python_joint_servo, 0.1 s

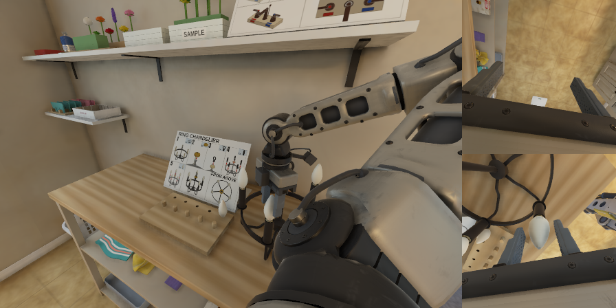R joints 43 139 -62 130 -67 64 126, 172 -476 1066, 0 0 -100, -75 66 0, 47. L joints 149 14 -119 76 -34 98 -130, 398 66 1327, 0 0 -100, 0 100 0, 110. Torso joints 479. Base. Head -62 24. Camera 84 -82 1387, 43 -81 -41, -88 -47 0
right.servo_j([0.746, 2.419, -1.086, 2.269, -1.174, 1.115, 2.205])
right.gripper.move(0.047)
left.servo_j([2.603, 0.244, -2.079, 1.322, -0.587, 1.709, -2.262])
left.gripper.move(0.110)
torso.move(0.479)
base.move(0.000, 0.000, 0.000)
head.move(-1.083, 0.418)

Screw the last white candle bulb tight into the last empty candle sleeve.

right.servo_j([0.862, 2.428, -1.010, 2.238, -1.124, 1.290, 1.906])
